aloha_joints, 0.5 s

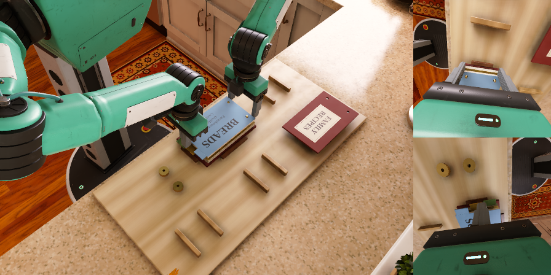R joints 108 26 -118 120 -86 66 7, 456 -80 969, 1 -2 -100, -99 14 -1, 0. L joints 100 34 -111 115 -89 74 162, 498 114 968, 0 2 -100, 99 -14 0, 78. Torso joints 672. Base. Camera 830 -474 1751, -36 46 -82, 79 62 0
[1.750, 0.585, -1.930, 2.008, -1.553, 1.290, 2.823, 0.71, 1.877, 0.459, -2.059, 2.093, -1.506, 1.160, 0.129, 0.00, 0.672, 0.000, 0.000, 0.000]

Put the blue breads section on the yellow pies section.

[1.742, 0.582, -1.927, 2.011, -1.561, 1.274, 2.832, 0.71, 1.870, 0.456, -2.056, 2.090, -1.516, 1.146, 0.133, 0.00, 0.672, 0.000, 0.000, 0.000]
